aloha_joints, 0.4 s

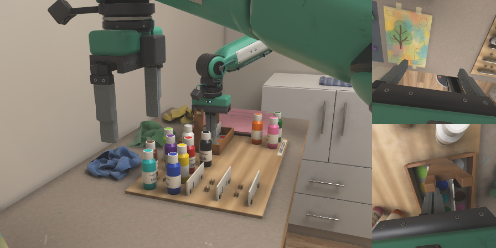R joints 122 36 -125 100 -67 73 -37, 591 -203 875, -1 -2 -100, 100 1 -1, 2. L joints 152 57 -130 96 121 -102 31, 509 408 1099, 0 0 -100, 0 -100 0, 110. Torso joints 464. Base. Camera 264 827 1242, 35 -89 -30, -93 -37 -1
[2.650, 1.001, -2.263, 1.680, 2.112, -1.788, 0.545, 1.00, 2.128, 0.623, -2.181, 1.749, -1.169, 1.280, -0.654, 0.02, 0.464, 0.000, 0.000, 0.000]

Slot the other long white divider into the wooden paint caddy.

[2.650, 1.001, -2.263, 1.680, 2.112, -1.788, 0.545, 1.00, 2.115, 0.636, -2.182, 1.761, -1.182, 1.254, -0.651, 0.00, 0.464, 0.000, 0.000, 0.000]
